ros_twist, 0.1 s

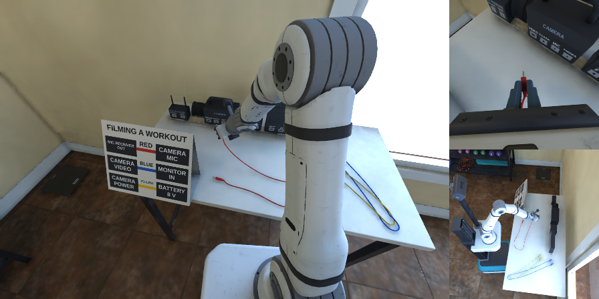R 593 206 957, 49 41 -77, 61 -80 -3, 9. Base. Camera 2 155 1520, 66 4 -75, 6 -100 0

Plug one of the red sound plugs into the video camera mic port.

twist: {linear: {x: 0.123, y: 0.017, z: 0.011}, angular: {x: -0.14, y: 0.02, z: -0.85}}
gripper: {position: 0.000}
cmd_vel: {linear: {x: 0.000, y: 0.000}, angular: {z: 0.00}}
